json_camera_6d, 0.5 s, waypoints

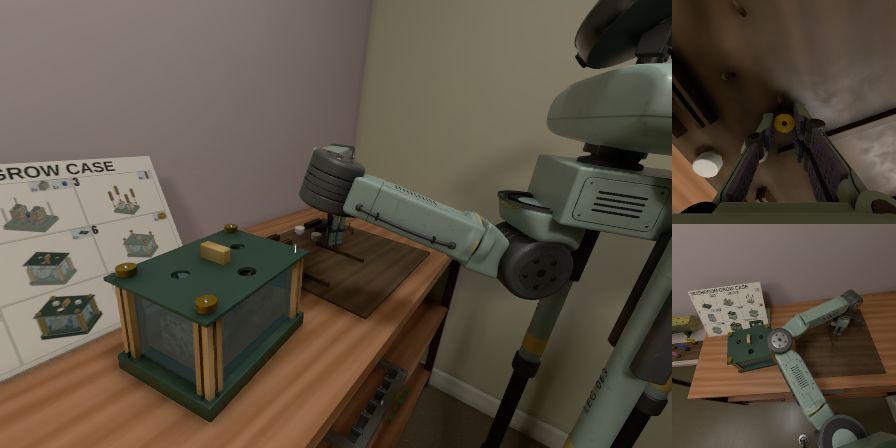R -11 41 963, -11 94 34, 55 34 -76, 22. Base. Camera 395, 11 -93 -34
{"arm": {"position": [-0.011, 0.041, 0.963], "rotation": [0.829, -0.099, 0.551, 0.549, 0.339, -0.764], "gripper": 0.022}, "base": [0.000, 0.000, 0.000]}

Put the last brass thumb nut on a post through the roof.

{"arm": {"position": [-0.013, -0.022, 0.884], "rotation": [0.569, -0.221, 0.792, 0.815, 0.278, -0.508], "gripper": 0.012}, "base": [0.000, 0.000, 0.000]}
